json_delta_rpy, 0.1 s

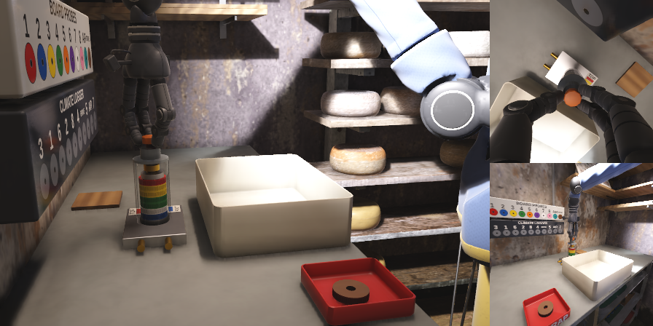R 528 -728 1063, 0 0 -100, -24 -97 0, 23, tips 0 -24 177, 15 22 179, -15 22 179. Base. Camera 1162 -108 1222, -82 -52 -24, -53 85 -1

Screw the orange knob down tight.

{"arm": {"position": {"x": 0.1, "y": -0.1, "z": -0.4}, "rotation": {"roll": 0.0, "pitch": 0.0, "yaw": -5.0}, "grip": 0.05, "index": {"index_x": 0.0, "index_y": -2.6, "index_z": -0.3}, "middle": {"middle_x": 0.0, "middle_y": -3.2, "middle_z": -0.7}}}
